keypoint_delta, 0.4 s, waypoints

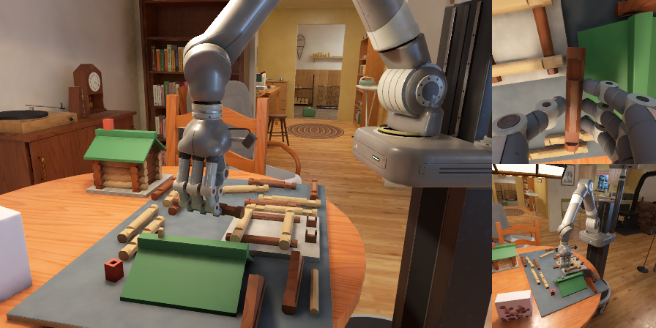R -76 275 695, 0 100 0, -38 -1 -92, 18, tips 0 -22 175, 30 20 177, 0 20 178, -30 20 178. Base. Camera 404, 0 27 96, 100 -2 0

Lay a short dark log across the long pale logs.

R543526513492500490512501515t500512496i500494498m500493498r500494498 B500500500
